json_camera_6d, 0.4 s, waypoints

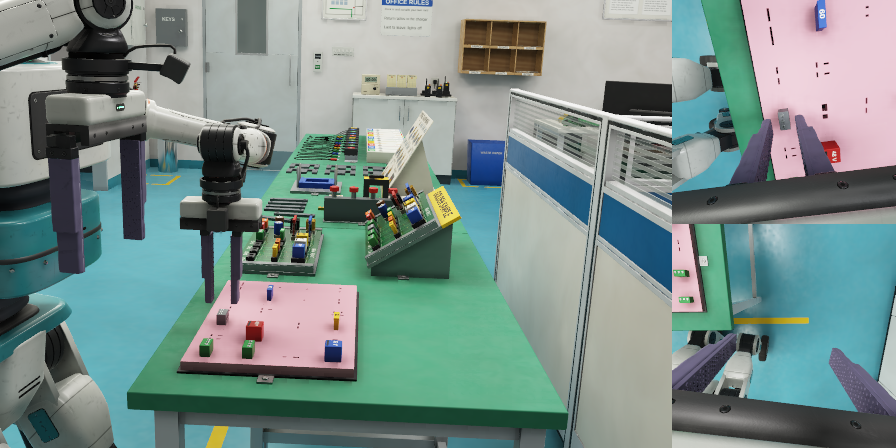R -256 22 802, -3 97 24, -19 23 -96, 128. L -193 121 1225, -3 97 24, 100 4 -3, 32. Base. Camera 1280, 3 -97 -24
{"right": {"position": [-0.256, 0.022, 0.802], "rotation": [0.981, 0.075, -0.178, -0.191, 0.227, -0.955], "gripper": 0.128}, "left": {"position": [-0.193, 0.121, 1.225], "rotation": [0.038, -0.238, 0.970, 0.999, 0.038, -0.030], "gripper": 0.032}, "base": [0.000, 0.000, 0.000]}

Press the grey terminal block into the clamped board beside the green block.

{"right": {"position": [-0.256, 0.022, 0.802], "rotation": [0.981, 0.075, -0.178, -0.191, 0.227, -0.955], "gripper": 0.128}, "left": {"position": [-0.193, 0.127, 1.226], "rotation": [0.038, -0.235, 0.971, 0.999, 0.035, -0.031], "gripper": 0.032}, "base": [0.000, 0.000, 0.000]}
